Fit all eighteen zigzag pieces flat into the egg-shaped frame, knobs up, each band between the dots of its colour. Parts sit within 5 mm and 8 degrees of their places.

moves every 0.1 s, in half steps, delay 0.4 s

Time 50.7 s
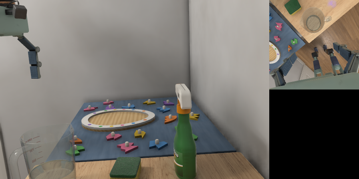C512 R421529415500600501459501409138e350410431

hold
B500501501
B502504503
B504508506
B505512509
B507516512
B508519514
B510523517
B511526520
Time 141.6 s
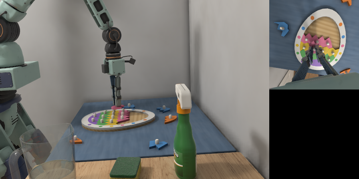C512 R476574528500600501548501412012e433430512

hold
R500500500
hold
hold
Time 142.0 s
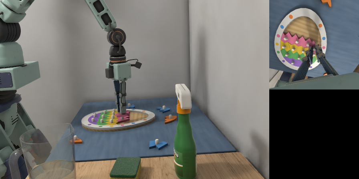C512 R481577510500600501552501415012e434433502

hold
R500514500
R502528498500498500500
R502530498
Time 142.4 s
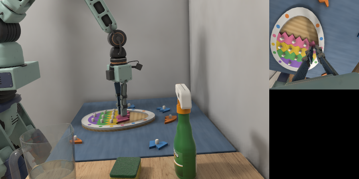C512 R481578509500600501552501415012e434434501

R500522500
R496514499
R492508499
hold
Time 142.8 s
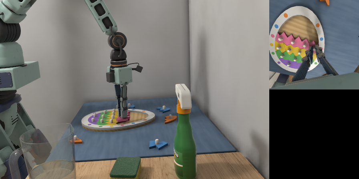C512 R482581509500600501553501415012e437437501

hold
hold
R500500500500500500513
hold
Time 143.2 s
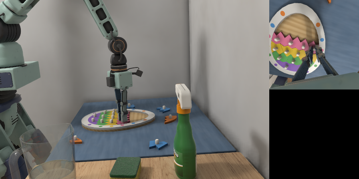C512 R481584509500600501553501415012e438438501

hold
hold
hold
hold
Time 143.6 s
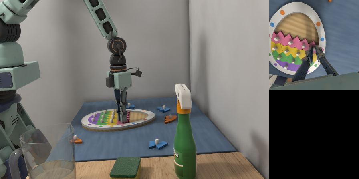C512 R481584509500600501553501415021e438438501

R500478498
R504460503
R519464519500502500500
R541482539500504500500
R566492559500504500500
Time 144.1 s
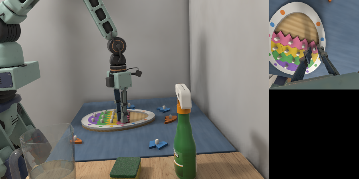C512 R481583508500600501553501415025e437437501

R578498572500504500500
R583500579500506500500
R587502582500506500500
R585502580500506498500
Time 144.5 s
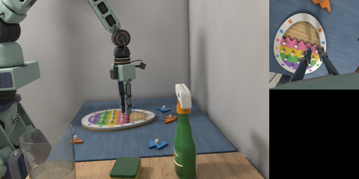C512 R489577516500600501551501414025e438436506

R585500582500506498500
R585500582500506498500
R583502577500506498500
R569512563
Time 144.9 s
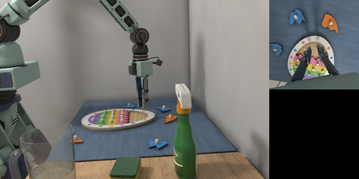C512 R507577534499600501547501412025e446447516

R551520548500502498500
R529516525500502498500
hold
hold
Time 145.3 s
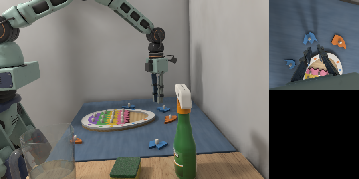C512 R524578551499600501544501410025e453462527

hold
R500512500
R500524500
R500528500
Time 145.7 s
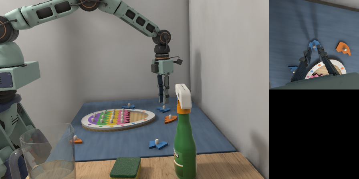C512 R527580554500600501543501410025e455467530

R500524500
R500514500
R500506500500500500475
hold
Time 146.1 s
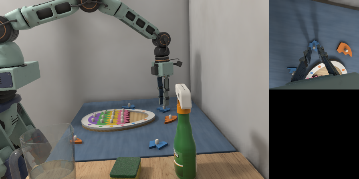C512 R527584554500600501543501410025e455470530

hold
hold
hold
hold
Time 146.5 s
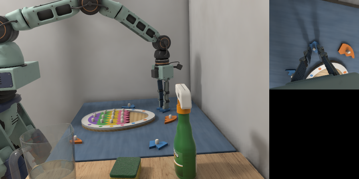C512 R527586554500600501543501410016e456471530

R500496500
R500472500
R496446499
R475442490500506500500
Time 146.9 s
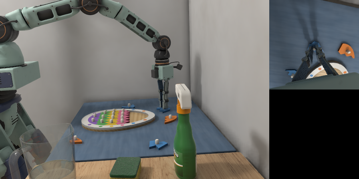C512 R527586554500600501543501410012e456471530

R450456480500514500500
R422478470500522500500e466416473
R400492463500528502500e459416474
R393498460500530502500
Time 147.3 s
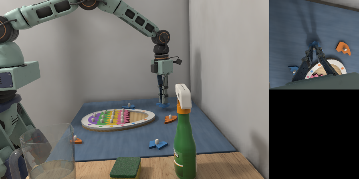C512 R526579554500600501543501410012e454466530

R396502462500528502500
R412512466500524502500
R433520476501518504500
R464516486499510504500
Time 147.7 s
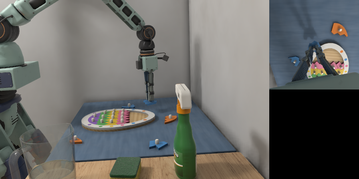C512 R506574545501600501523501403012e445444524

hold
hold
hold
R502516500
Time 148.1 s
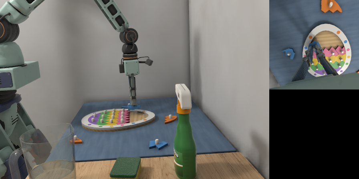C512 R491577540500600501509501400012e440437523

R502530500
R500532500
R498522502
R493512505
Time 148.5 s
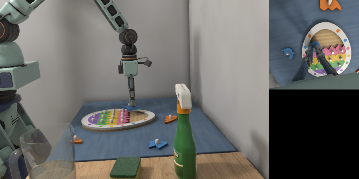C512 R491578540500600500509500400012e441438524

R489506506500498498500
R491504505
hold
hold
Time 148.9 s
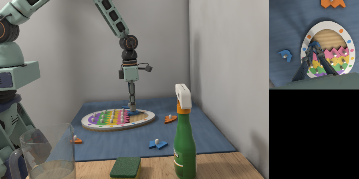C512 R490584540500600500509501400012e443442525

R500500500500500502513
hold
hold
R500500500
hold
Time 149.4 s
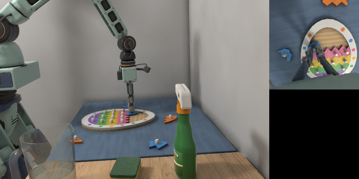C512 R489584541500600501510500401012e443441525

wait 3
R500478500
R499460504500502500500
R499464522500508500500
R495482546500518500500
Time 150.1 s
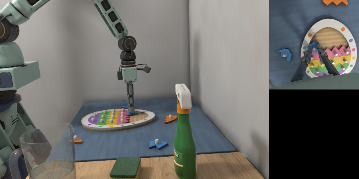C512 R489584541500600500510500401025e443441525

R495492572500528500500
R492498590500534500500
R491500598500536500500
R492502594500536500500
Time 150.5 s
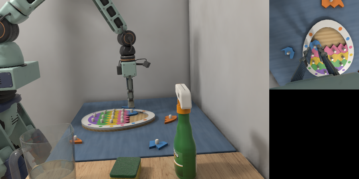C512 R489578544500600501506501400025e440437528

R492512580500530500500
R495524558500522500500
R497518530502512498500
R499506510502504498500
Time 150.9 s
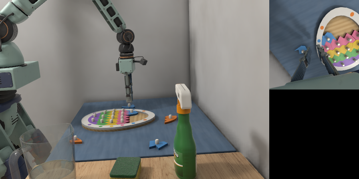C512 R487577563500600501480500402025e437438543

hold
hold
R500514500
R500524500
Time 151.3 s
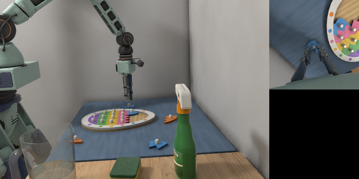C512 R486581574500600501467501406025e437441549

R500528500
R500522500
R500514500
R500506500500500500475
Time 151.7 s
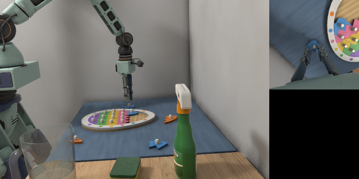C512 R486582574500600501467501406025e438443550

R500502500
hold
hold
hold
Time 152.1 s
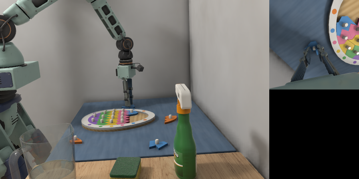C512 R486586574500600501467501406025e440445550

hold
R500496500
R500472500
R501446494500498500500
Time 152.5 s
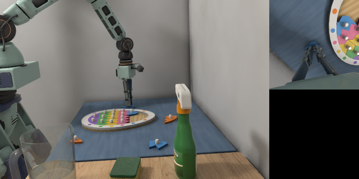C512 R486587574500600501467501406012e440445550

R503442470500484500500
R503454438500468502500
R507476402500452502500
R509492376500440502500
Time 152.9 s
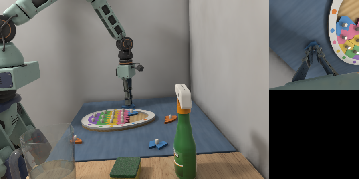C512 R486582574500600501467501406012e437441549

R508500366500434500500
R508502368500434500500
R508500368498434500500
R508502370498436502500
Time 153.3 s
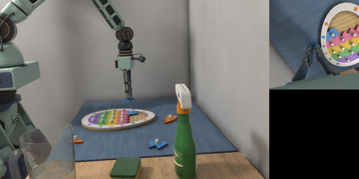C512 R487574558500600501494501400012e437435533

R506512392500446502500
R506522422500460500500
R504516460498478498500
R500504488
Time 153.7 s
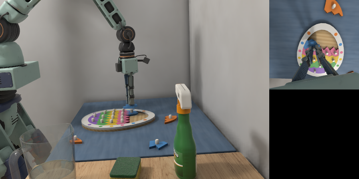C512 R490574529500600501543500410012e438435511

R498500500498498500500
hold
R500502500
R500514500
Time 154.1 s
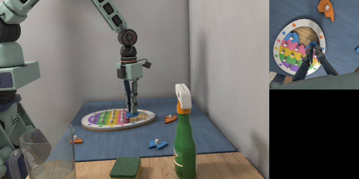C512 R491577514500600501564500423012e438438503

R500528500
R502530500
R500522500
R496514497
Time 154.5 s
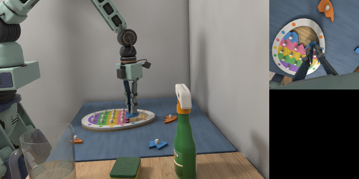C512 R491578514500600500564500423012e439439503

R492508497500502500500
hold
hold
hold
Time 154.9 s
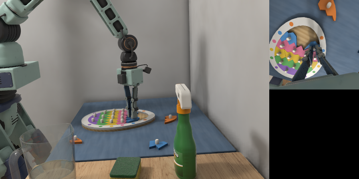C512 R491583514500600500564500423012e441442504

R500500500500500500513
hold
hold
hold
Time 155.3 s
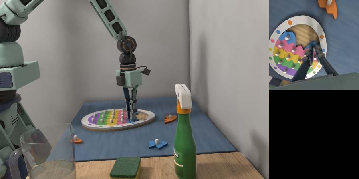C512 R490584514500600500563500423012e441442504

hold
hold
R500480500e489490490
R501464494
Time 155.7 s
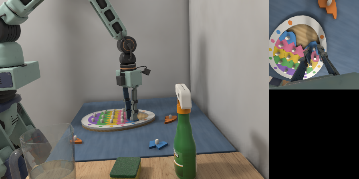C512 R490584514500600500563500423025e441442503

R511464469500504500500
R521478440502508500500
R535490404502512500500
R542498381500514500500
R544502371500514500500
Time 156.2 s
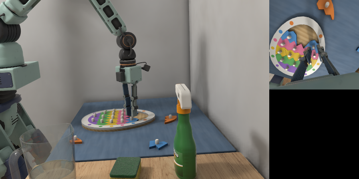C512 R491578511500600500562500422025e438439501

R546500369500516500500
R546500371500516500500
R543502377498514498500
R536514396498512498500
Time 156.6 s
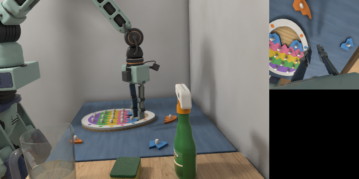C512 R500577488500600501555501416025e438445488

R528520423498510498500
R516516460
hold
hold
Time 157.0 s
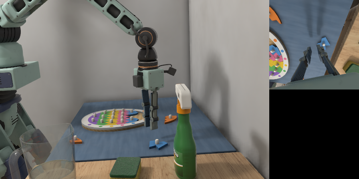C512 R509578461500600502545501411025e439458477

hold
hold
hold
R500512500
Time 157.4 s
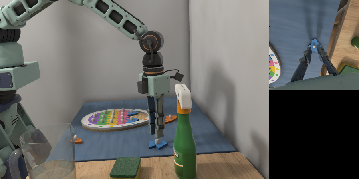C512 R511580456501600501543501410025e440462475

R500526500
R500530500
R500522500
R500512500
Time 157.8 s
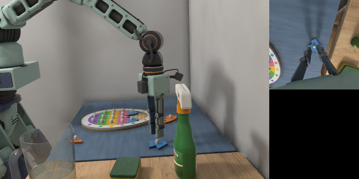C512 R511581456501600501543500410025e440462476

R500506500500500500475
hold
hold
hold
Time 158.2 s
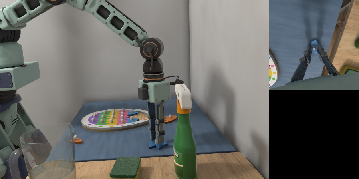C512 R511586456501600501543500410025e442465475

hold
hold
R500496500
R500472500
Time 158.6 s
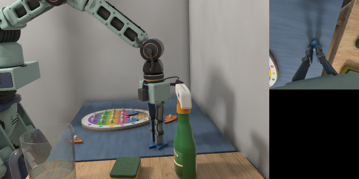C512 R511586456501600501543501410012e442466475

R499446506500502500500
R492442529500514500500
R483458560500528502500
R478478594500542502500
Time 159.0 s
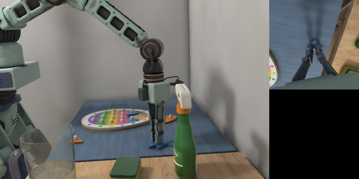C512 R511584456501600501543500410012e441464475

R472492617500552502500
R469500627500558500500
R469500627500560500500
R466500628502560500500
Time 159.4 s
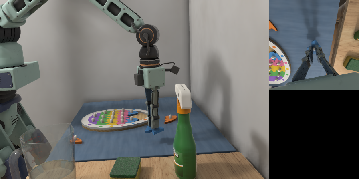C512 R508575469501600501525500403012e439451483

R469498627502558502500
R469500627502558502500e498474583
R469502625502558500500e496480580
R472512603502548500500
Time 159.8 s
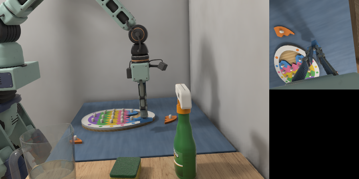C512 R501575496501600500481500402012e440441502

R480518576500536500500
R490516541500520500500
R498506514502506500500
hold
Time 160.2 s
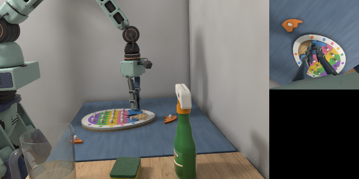C512 R493575522501600500443501418012e439436519

hold
R502514500
R502528498
R502530498
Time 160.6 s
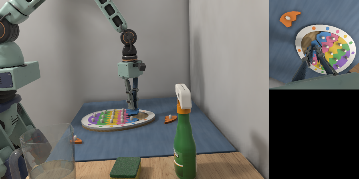C512 R492578527500600501436501423012e440437523

R500522500
R494514501
R490508500
R492504501
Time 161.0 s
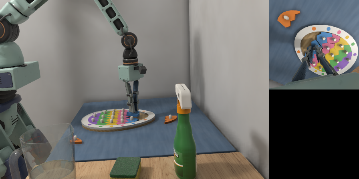C512 R492582527500600501436501423012e442440523

R496500499
hold
hold
R500500500500500500513
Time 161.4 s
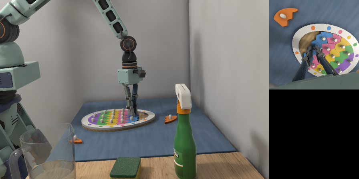C512 R491584527500600501436501423012e443441523

hold
hold
hold
hold
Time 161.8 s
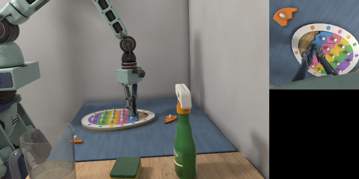C512 R491584527500600501436501423014e443441523

hold
R500480500
R504460499500498500500
R527464494500490500500
R554480488500478500500
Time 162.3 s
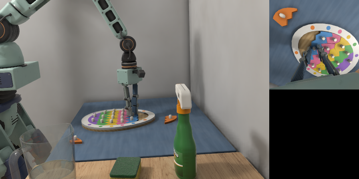C512 R491584527500600501436501423025e443441523

R586494481500468502500
R607498474500460500500
R613502473500456500500
R611504474498458498500
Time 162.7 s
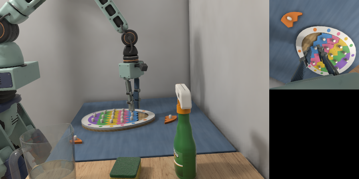C512 R497577526500600501443501418025e441439522

R594512480500464498500
R571520484500472498500
R538516490
R512504498
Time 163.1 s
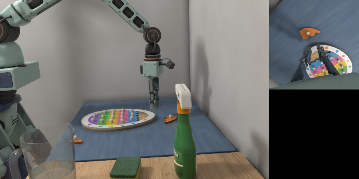C512 R520577521499600501471501404025e451455516

hold
R500500500500500498500
hold
R500502500
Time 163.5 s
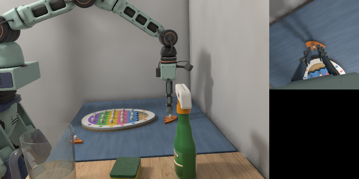C512 R530580519499600501483501401025e455466515

R500514502
R500526502
R500528500
R502520498
